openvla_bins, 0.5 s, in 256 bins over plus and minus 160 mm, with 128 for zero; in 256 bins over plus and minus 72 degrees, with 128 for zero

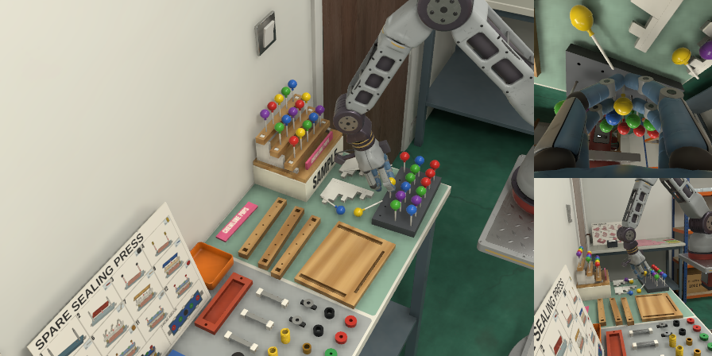R 309 15 1836, 43 68 59, 6 -67 74, 0, tips 18 -4 146, 18 9 146, -18 19 146, -18 -19 146. Base. Camera 1350, -7 -73 -68

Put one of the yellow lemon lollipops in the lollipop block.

128 127 127 128 128 128 38 128 113 130 128 141 130 128 133 129 128 123 129 128 128 128
